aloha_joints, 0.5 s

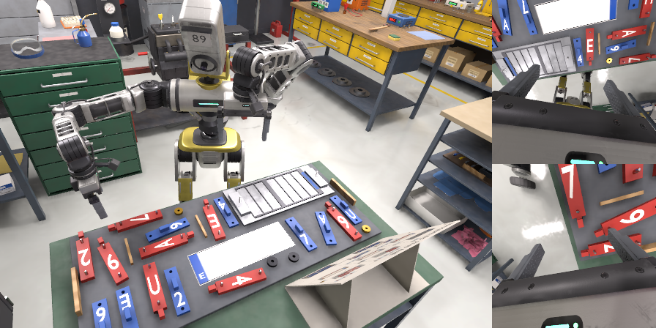R joints 86 59 -74 88 -86 100 -82, 472 -327 138, -2 11 -99, 93 38 3, 110. L joints 144 13 -124 65 143 -100 40, 454 102 381, 0 0 -100, 0 -100 0, 110. Torso joints 389. Base. Camera 1159 27 860, -77 10 -63, 7 100 7
[2.512, 0.230, -2.161, 1.131, 2.496, -1.749, 0.702, 1.00, 1.495, 1.035, -1.292, 1.543, -1.505, 1.744, -1.439, 1.00, 0.389, 0.000, 0.000, 0.000]

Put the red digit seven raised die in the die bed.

[2.512, 0.229, -2.158, 1.125, 2.496, -1.754, 0.701, 1.00, 1.620, 0.956, -1.455, 1.531, -1.543, 1.730, -1.406, 1.00, 0.387, 0.000, 0.000, 0.000]
